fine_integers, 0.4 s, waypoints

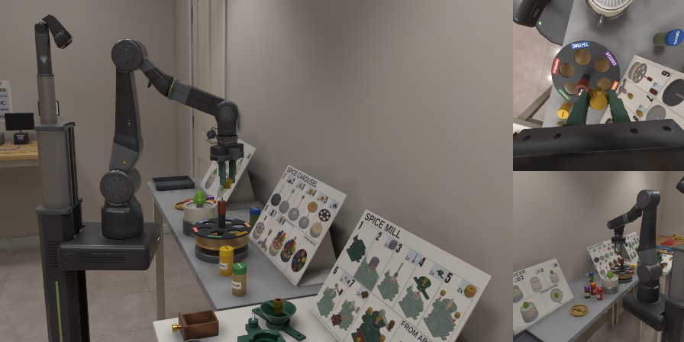R 428 -74 244, 1 1 -100, 71 71 1, 31. Camera 474 -1651 641, 3 97 -22, 100 -3 2
42757,-7386,24392,11988,28949,151,3100

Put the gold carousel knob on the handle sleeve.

41403,-9208,24297,11354,29238,27,0
